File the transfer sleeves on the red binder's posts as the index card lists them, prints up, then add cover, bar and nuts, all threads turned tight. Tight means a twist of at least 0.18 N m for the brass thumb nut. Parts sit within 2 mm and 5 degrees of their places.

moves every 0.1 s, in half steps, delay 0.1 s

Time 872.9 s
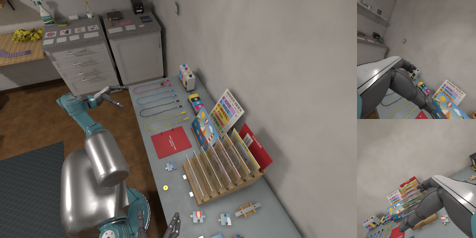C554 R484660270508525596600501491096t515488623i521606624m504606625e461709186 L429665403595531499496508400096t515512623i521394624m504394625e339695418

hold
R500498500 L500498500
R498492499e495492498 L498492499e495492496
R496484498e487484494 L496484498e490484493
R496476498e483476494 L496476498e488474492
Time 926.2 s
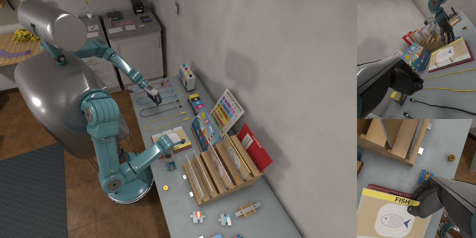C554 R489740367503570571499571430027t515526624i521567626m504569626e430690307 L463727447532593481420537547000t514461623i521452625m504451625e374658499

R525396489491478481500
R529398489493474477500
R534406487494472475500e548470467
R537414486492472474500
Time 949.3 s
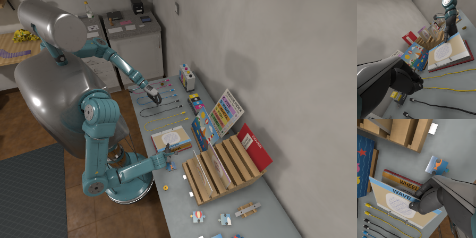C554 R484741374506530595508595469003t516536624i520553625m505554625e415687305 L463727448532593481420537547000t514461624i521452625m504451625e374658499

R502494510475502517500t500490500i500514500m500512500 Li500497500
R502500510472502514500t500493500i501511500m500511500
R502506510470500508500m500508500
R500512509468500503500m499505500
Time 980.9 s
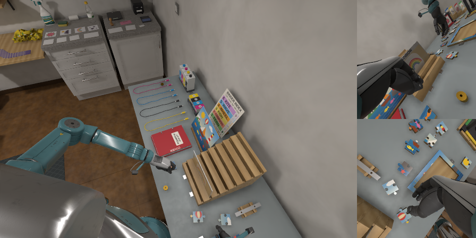C554 R545728261477570567524571434027t515526625i521568625m504568625e517687183 L490727328537593494408537513000t514461624i522452625m504451625e387658343

Li500497500 B487480508
B491485506
B495491504
R499500502498500499500
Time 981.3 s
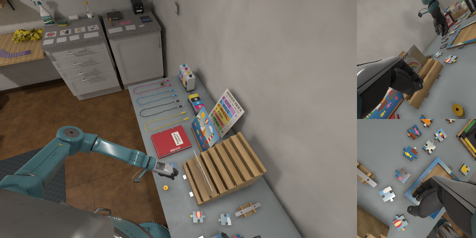C554 R550728256475570567525571434027t515526625i521568625m504568625e523687177 L493727322537593495408537511000t514461624i521452625m504451625e390658335

hold
hold
hold
hold
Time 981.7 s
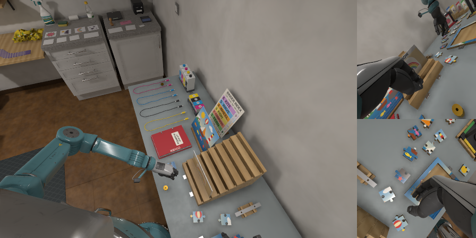C554 R549728257475571566525570434027t515526625i521568625m504568625e523687178 L492727322537593495408537511000t514461624i521452625m504451625e389658335

hold
Rt500495501i500506502m500495498
Rt500483502i498519502m501483485
Rt500472500i496527500m502476465
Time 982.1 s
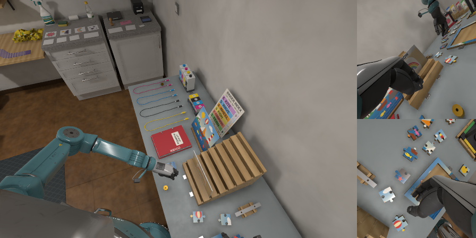C554 R549728257475571566525571434032t515520626i521575627m505560620e523687178 L492727322537593495408537511000t514461624i521452625m504451625e389658335

Rt501471498i495527497m502482460
Rt500477497i496520496m501493470
hold
Rm500499494
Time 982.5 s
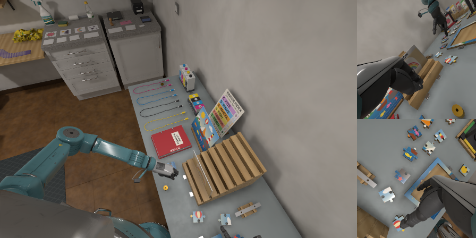C554 R550728257475571566525571434069t515489624i516604624m506543579e523687178 L492727322537593495408537511000t514461624i521452625m504451625e390658335

Rm500501495
Ri500501500 Li501498500
Rm500501498
R502500501501496498500t500509501i500489502
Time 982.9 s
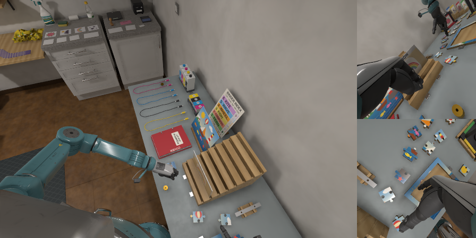C554 R550728257475571566525571434072t515488623i515606624m506544574e523687178 L492727322537593495408537511000t514461624i522452625m504451625e390658335

R506500505502488496500t500515501 Li500497500
R511500509503478493500t500514499i500489501 Li500497500
R516500514505470489500t500511494i500490494
R519500515504466486500t500511487i500489489
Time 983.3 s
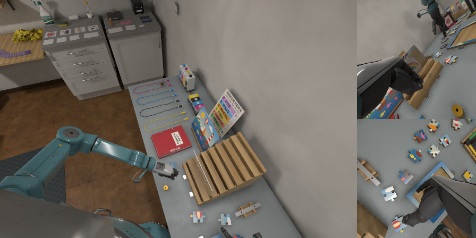C554 R551728258470571564538570440047t515505623i515590625m506544574e527686177 L492727322537593495408537511000t514461624i521452625m504451625e390658335

R519500515505464485500t501511484i501488483
R519500515507464485500t501507489i501490487
R519500515507464485500t500505494i500497493
R519500515506466487500t499500500i499501500
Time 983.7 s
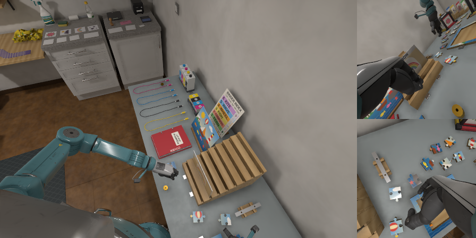C554 R555728261461572557559567455029t516516608i516577608m506544574e533682177 L492727322537593495408537511000t514461624i521452625m504451625e390658335

R519500517504466486500t500504499i500497499m500500499
R519500515505464485500t500502499i500498500m500500501
R519500515507464485500t500504499i500496499m500500499
R519500515506464487500t500500499i500501500m500500501e530480501
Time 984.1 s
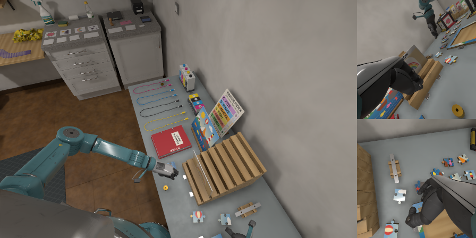C554 R559728264455575549575561475026t516519607i516575608m506544574e538679177 L492727322537593495408537511000t514461624i521452625m504451625e389658335

R519498517506464487500i500501500e531478503
R519498517507466485500i500501500
R519500517507466485500
R517500516504464486500
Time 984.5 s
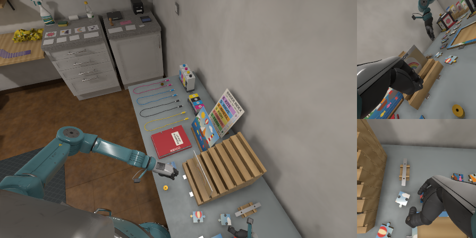C554 R563728267451578540584554498026t516518606i516576608m506544575e544675178 L492727322537593495408537511000t514461624i521452625m504451625e390657335

R519498517504464486500
R519498517507466485500
R517500516507466485500
R517500516506464487500
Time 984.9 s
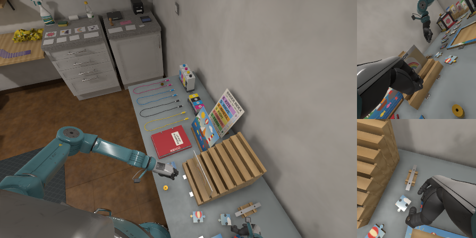C554 R566728271450582530587545522026t516518606i516576608m506544575e549672180 L492727322537593495408537511000t514461624i521452625m504451625e390658335

R519498517504464486500
R519498517507464485500
R517500516507464485500
R515502516506466487500
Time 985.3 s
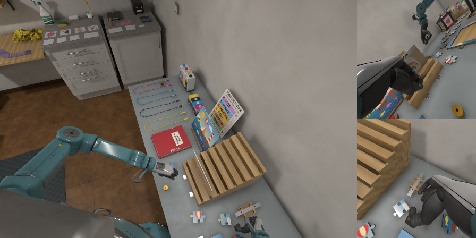C554 R570728274452586520581535547026t516518606i516576608m506544575e554669182 L492727322537593495408537511000t514461624i521452625m504451625e390658335

R517502516504466486500
R518502515505464485500
R517504516507464485500
R515504516506464487500
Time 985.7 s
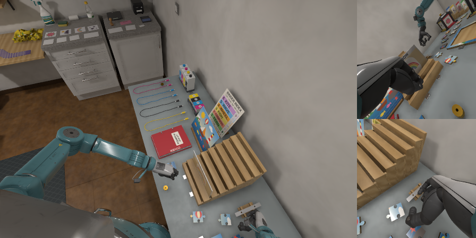C554 R574729277457590511570525567026t516518606i516576608m506544575e558666186 L492727322537593495408537511000t514461624i521452625m504451625e390658335

R515506516506464487500
R517506516507464485500
R517508516505466485500
R515510516505466485500
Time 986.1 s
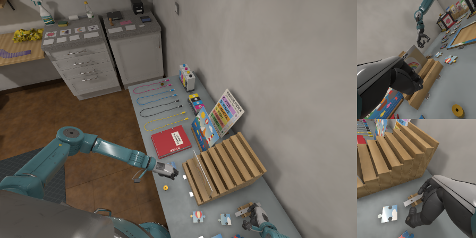C554 R578731280465593504552516584026t516518606i516576608m506544575e560665190 L492727322537593495408537511000t514461624i521452625m504451625e390658335

R515512516506464487500
R515512516506464487500
R515510516507464485500 Li500498500
R515512516505464485500
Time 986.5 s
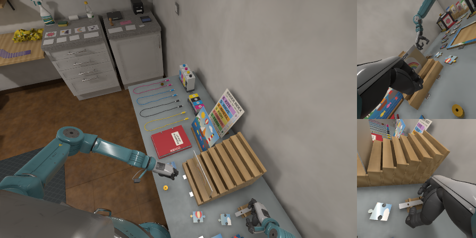C554 R581733283473596500530508595026t516518606i516576608m506544575e561667195 L492727322537593495408537511000t514461624i521452625m504451625e390658335

R515512516505464485500
R515512516504464486500
R516512514506464487500
R514512513507464485500
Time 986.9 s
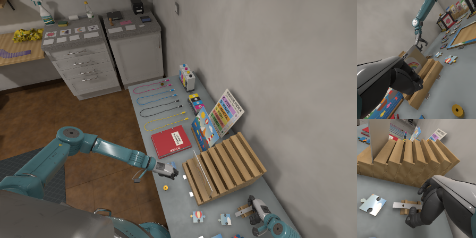C554 R585736286483599498505503600026t516518606i516576608m506544575e561670202 L492727322537593495408537511000t514461624i521452625m504451625e390658335

R516512514505464485500
R515512516505464485500
R515512516505464485500
R514516513506466487500
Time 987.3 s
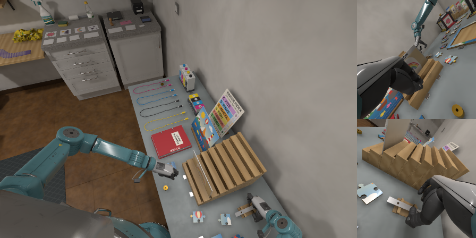C554 R588738289495600499479500598027t516518606i516576608m506544575e561672210 L492727322537593495408537511000t514461624i521452625m504451625e390658335

R511524509504474491500
R506528507501482492500
R504518502
hold
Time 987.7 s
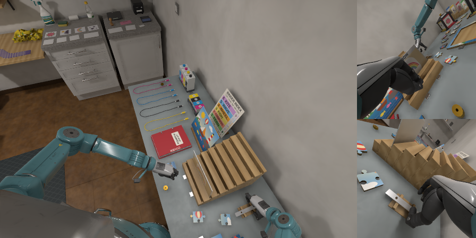C554 R590743291500600500465500594027t516518606i516576608m506544575e560674216 L492727322537593495408537511000t514461624i521452625m504451625e390658335

R501502498 Li501497500
Li501497500
Li501497500
hold
R500502500t500501500i500498500 Li500497500
R503526503t501504500i501495500 Li500497500
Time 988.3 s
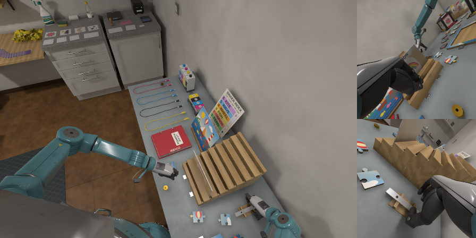C554 R590743290500600500465500594026t516518606i516576608m506544575e560674216 L492727322537593495408537511000t514461624i522452625m504451625e390657335

R503554508501500503500
R501556507t501504500i501495500
R500538504i500495500
R500522500i500495500
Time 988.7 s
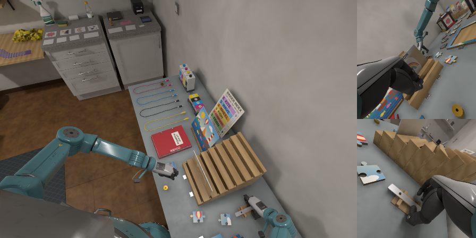C554 R591752291499600500465499594019t517522606i517570608m506544575e557676224 L492727322537593495408537511000t514461624i521452625m504451625e390658335

R498514499t500502500i500495500
Rt500503500i500495500
R502502501t500504500i500495500
Rt501504500i501495500
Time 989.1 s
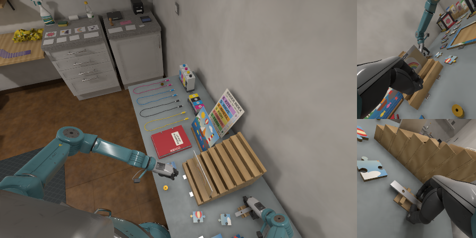C554 R591755291499600500465499594013t517525606i518564608m506544575e557677225 L492727322537593495408537511000t514461624i521452625m504451625e390658335

Rt501504500i501495500
Rt501504500i501495500
Rt500504500i500495500
Rt500500499i500499499
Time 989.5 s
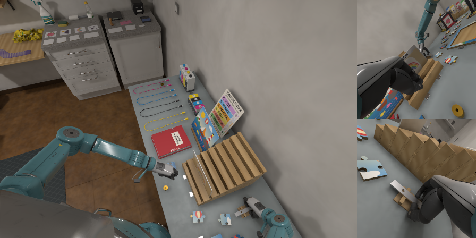C554 R591755291499600500465499594006t518530607i518559609m506544575e557677226 L492727322537593495408537511000t514461624i521452625m504451625e390657335

Rt500502499i501497498m500500498
R500492500t500504498i501495497m500500497
R500474500t500505498i501495497m500500497
R497458497t500506497i501493496m500500497
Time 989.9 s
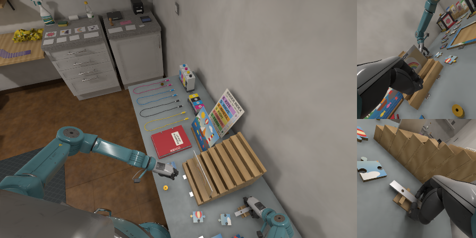C554 R591752292499600500465499594006t518531607i519559608m506544572e557676224 L492727322537593495408537511000t514461624i521452625m504451625e390657335

R488450492500498500500m500500497
R467454485500494500500m500500497
R435466473500490500500m500500497
R410476461500486500500
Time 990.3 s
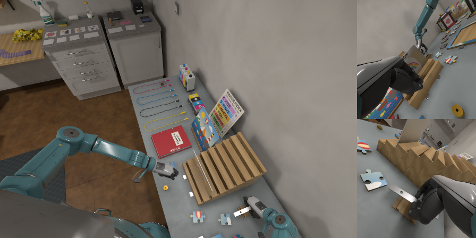C554 R584744288500600500462500592006t518531607i518559608m506544568e559674211 L492727322537593495408537511000t514461624i521452625m504451625e390657335

R394480457500484500500i501492497m500500497e501478415 Li501498500
R393482456502484501500e503474427
R394484458501484503500m500500497
R393486460499482502500 Li500497500
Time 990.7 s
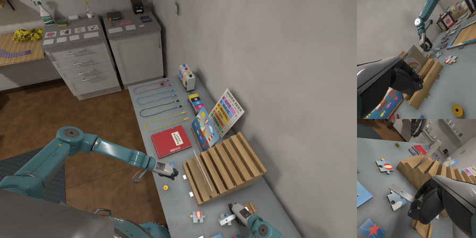C554 R562740279500600500452500588005t518531607i518559609m506544565e559670194 L492727322537593495408537511000t514461624i522452625m504451625e390657335

R392486462499482502500 Li500497500
R390486466501482503500i502492495m500501498
R391488470502482501500
R388492476500482500500
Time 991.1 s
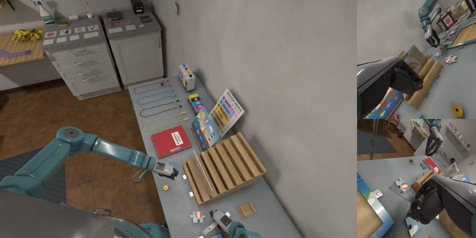C554 R539737272500600500441500581006t518531607i519559609m506545563e558666187 L492727322537593495408537511000t514461624i521452625m504451625e390657335

R387494484499480502500
R392498491499480502500
R408500500500482500500
R432502504500488500500
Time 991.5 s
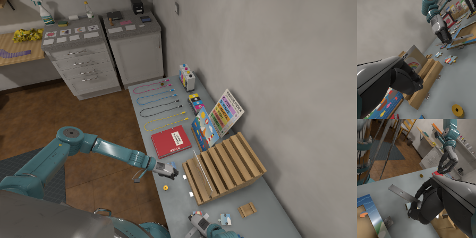C554 R517736270500600500430500572006t518531607i519559609m506545563e553673187 L492727322537593495408537511000t514461624i521452625m504451625e390658335

R465502504
R488500501499498502500
R498500499
hold
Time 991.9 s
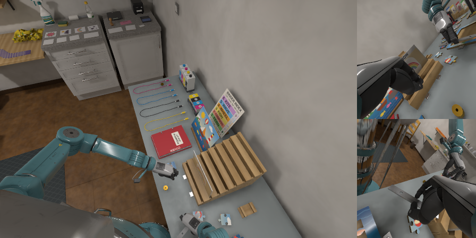C554 R512736270499600500428500570006t518531607i519559609m506545563e552675189 L492727322537593495408537511000t514461624i521452625m504451625e390658335

hold
hold
B501501500
B503505498
B507511495
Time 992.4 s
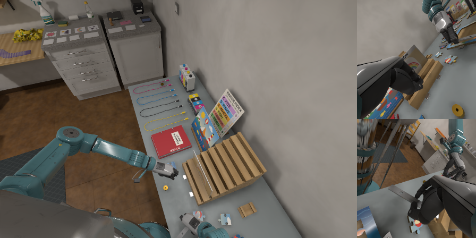C554 R512737271499600500429499570006t518531607i519559609m506545563e551675189 L492727323537593495408537512000t514461624i522452625m504451625e389658336

B511516493
B514522491
B518527488
B521532486
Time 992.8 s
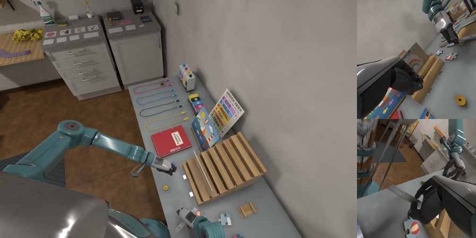C554 R507737278499600500431499572006t518531607i519559609m506545563e544675195 L489727331537593494408537514000t514461624i522452625m504451625e386658346

B524537484
B528541482
B531545480
B532548479
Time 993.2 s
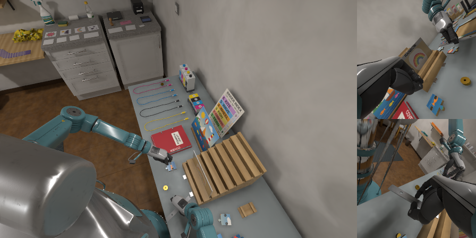C554 R498737293499600500435499576006t518531607i519559609m506545563e530675208 L483727347536593492409537519000t514461624i522452625m504451625e381658368

B534551478
Li500498500 B536554476
B538556475
B539557475
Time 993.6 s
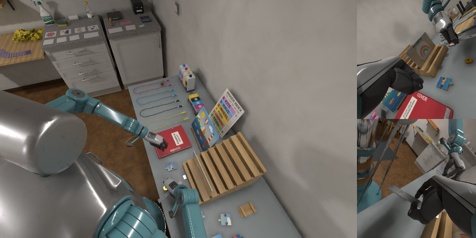C554 R487737313499600500440499580006t518531607i519559609m506545563e513675226 L476727368536593489411537526000t514461624i521452625m504451625e376658396

B540558475
B540559474
B540559474
B540558474
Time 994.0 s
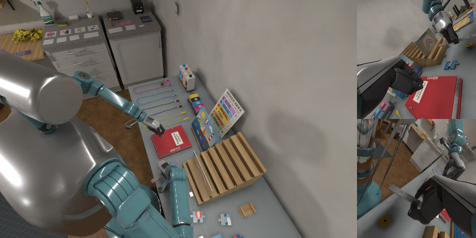C554 R477737337499600500447499585006t518531607i519559609m506545563e497675248 L470727392535593486413537533000t514461624i521452625m504451625e374658428

Li501497500 B539557475
B537555476
B535553477
Li500497500 B534550478
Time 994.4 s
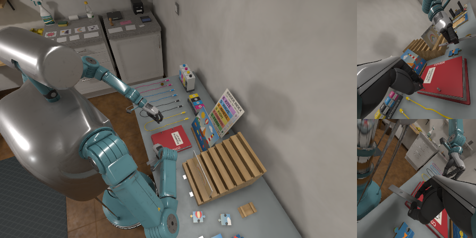C554 R470737360499600500453500589006t518531607i519559609m506545563e482675270 L467727415534593484416537539000t514461624i522452625m504451625e373657459

B532547479
B529543481
B526539483
B523535485
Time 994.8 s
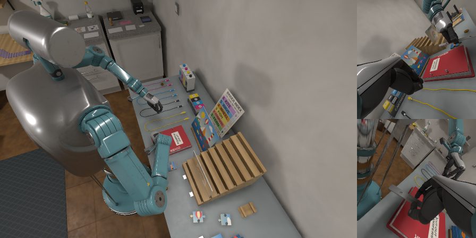C554 R465737378499600500459500591006t518531607i519559609m506545563e472675287 L466727434533593482418537544000t514461624i521452625m504451625e375657482

B520530487
B517525489
B513519491
B509514494
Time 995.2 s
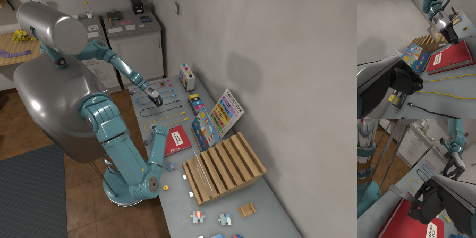C554 R463737389499600500462500593006t518531607i519559609m506545563e467675298 L465727445532593481420537547000t514461624i521452625m504451625e376657496

B505509497
hold
hold
hold
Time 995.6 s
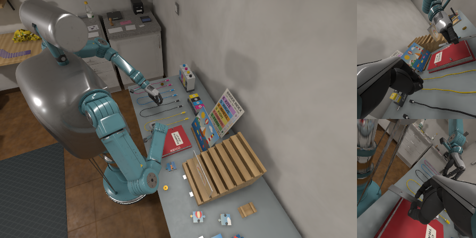C554 R462737391499600500463500593006t518531607i519559609m506545563e466675300 L465727446532593480420537547000t514461624i521452625m504451625e376657499

hold
hold
hold
hold
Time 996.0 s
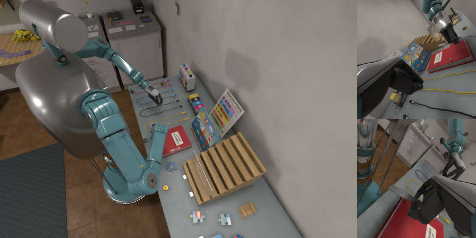C554 R462737391499600500463500593006t518531607i519559609m506545563e466675300 L465727446532593481420537547000t514461624i521452625m504451625e376658499

R504500502499500502500
R522506519496500509500
R544510539493498516500
R567516561489498524500
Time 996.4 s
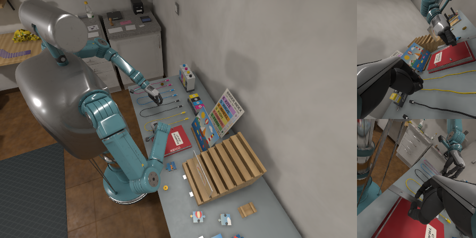C554 R467738395493600497462500593006t518531607i519559609m506545563e469678306 L465727446532593481420537547000t514461624i521452625m504451625e376658499

R577518572487496529500
R569524566489496528500
R550528549493498521500
R527524523
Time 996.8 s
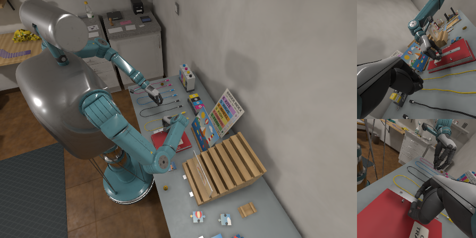C554 R480743407475596490460499592006t518531607i519559609m506545563e476684328 L465727447532593481420537547000t514461624i521452625m504451625e376658499

R508512506
hold
hold
hold
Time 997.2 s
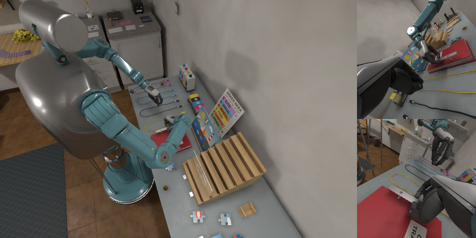C554 R481744408474596489460499592006t518531607i519559609m506545563e477684330 L465727446532593481420537547000t514461624i521452625m504451625e376658499

R501510498497502501500
R501520498
R500522500
R500516500
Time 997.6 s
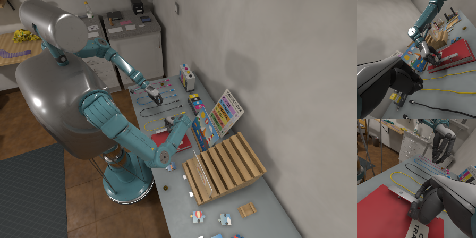C554 R481747408473596488461500592006t518531607i519559609m506545563e476685331 L465727446532593481420537547000t514461624i521452625m504451625e376658499

R500510500
hold
R500502500 Li501498500
hold
hold
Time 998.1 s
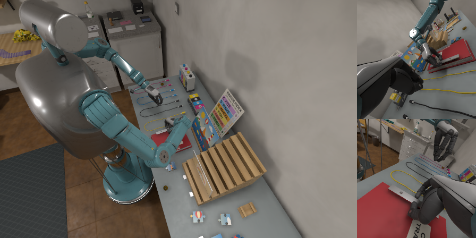C554 R481749408474596488461500592006t518531607i519559609m506545563e476685331 L465727446532593481420537547000t514461624i522452625m504451625e376658499

hold
R500510500498500499500t499502499i500496498 Li500497500
R501518498t501500500i500499500 Li500497500
R501514498t500499500i500501500
Rt500498500i500502500
